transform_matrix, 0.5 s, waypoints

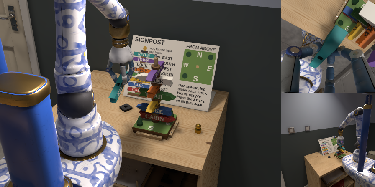R 376 -5 1018, 1 0 -100, 1 -100 0, 16, tips 0 -23 146, 6 11 141, -5 11 141. Base. Camera -704 -517 1666, 80 32 -51, 37 -93 -2
matrix: 1.000 0.014 0.007 0.376 0.014 -1.000 -0.002 -0.005 0.007 0.002 -1.000 1.018; gripper: 0.016; thumb: 0.000 -0.023 0.146; index: 0.006 0.011 0.141; middle: -0.005 0.011 0.141
base: 0.000 0.000 0.000

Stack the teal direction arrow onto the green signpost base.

matrix: 0.757 -0.653 0.035 0.395 -0.651 -0.747 0.132 -0.036 -0.060 -0.122 -0.991 1.104; gripper: 0.001; thumb: 0.000 0.003 0.133; index: -0.009 -0.006 0.128; middle: 0.008 -0.005 0.128
